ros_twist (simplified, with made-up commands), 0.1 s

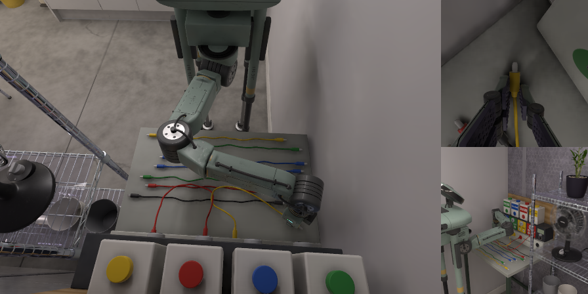R 725 264 20, 8 11 -99, 80 -60 0, 12. Base. Camera 865 54 802, -45 -4 -89, -6 100 -2

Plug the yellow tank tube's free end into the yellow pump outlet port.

twist: {linear: {x: 0.000, y: -0.001, z: 0.129}, angular: {x: 0.00, y: 0.00, z: -0.09}}
gripper: {position: 0.000}
cmd_vel: {linear: {x: 0.000, y: 0.000}, angular: {z: 0.00}}
